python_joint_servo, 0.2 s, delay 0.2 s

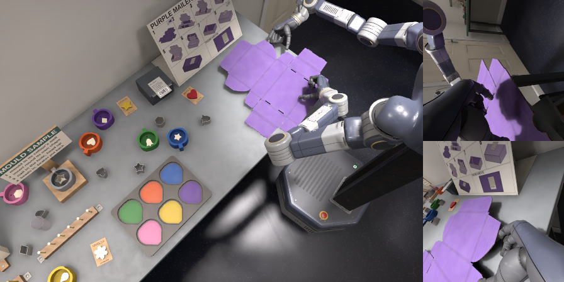R joints 28 51 -40 33 91 -78 -4, 589 -140 44, -42 82 -39, 89 30 -34, 51, tips 15 2 124, 15 92 125, 6 43 74, -10 40 66, -22 39 60. L joints 34 54 -126 118 -14 -60 20, 362 -30 39, 70 7 -71, -10 100 0, 51, tips 15 -2 125, 15 -92 126, 6 -43 74, -10 -40 66, -21 -39 60. Torso joints 571. Base. Camera 224 815 1183, 25 -32 -92, -78 -62 1
right.servo_j([0.482, 0.898, -0.697, 0.580, 1.590, -1.369, -0.062])
right.gripper.move(0.051)
right.move_thumb(0.015, 0.002, 0.124)
right.move_index(0.015, 0.092, 0.125)
right.move_middle(0.006, 0.043, 0.074)
right.move_ring(-0.010, 0.040, 0.066)
right.move_little(-0.022, 0.039, 0.060)
left.servo_j([0.592, 0.945, -2.203, 2.059, -0.242, -1.039, 0.348])
left.gripper.move(0.051)
left.move_thumb(0.015, -0.002, 0.125)
left.move_index(0.015, -0.092, 0.126)
left.move_middle(0.006, -0.043, 0.074)
left.move_ring(-0.010, -0.040, 0.066)
left.move_little(-0.021, -0.039, 0.060)
torso.move(0.571)
base.move(0.000, 0.000, 0.000)

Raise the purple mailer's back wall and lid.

right.servo_j([0.484, 0.897, -0.697, 0.583, 1.589, -1.370, -0.061])
right.gripper.move(0.050)
right.move_thumb(0.014, 0.002, 0.125)
right.move_index(0.015, 0.091, 0.125)
right.move_little(-0.021, 0.039, 0.059)
left.servo_j([0.622, 1.000, -2.191, 1.941, -0.230, -0.784, 0.359])
left.move_thumb(0.015, -0.002, 0.124)
left.move_index(0.016, -0.092, 0.126)
